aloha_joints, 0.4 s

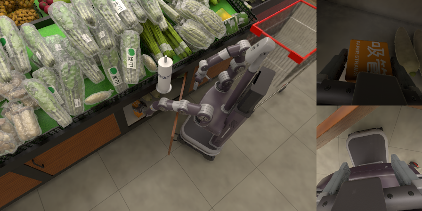R joints -40 -14 12 130 0 53 40, 232 -43 761, 0 0 -100, 0 -100 0, 94. L joints 13 99 -3 60 -44 -38 21, 687 233 384, 81 -26 -52, -30 -95 1, 94. Torso joints 384. Camera -2 928 1980, 28 -43 -86, -83 -56 2
[0.226, 1.723, -0.056, 1.041, -0.776, -0.671, 0.365, 1.00, -0.705, -0.252, 0.207, 2.267, -0.001, 0.920, 0.706, 1.00, 0.384]

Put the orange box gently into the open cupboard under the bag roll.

[0.244, 1.649, -0.015, 1.142, -0.742, -0.726, 0.299, 1.00, -0.705, -0.252, 0.207, 2.267, -0.001, 0.920, 0.706, 1.00, 0.384]
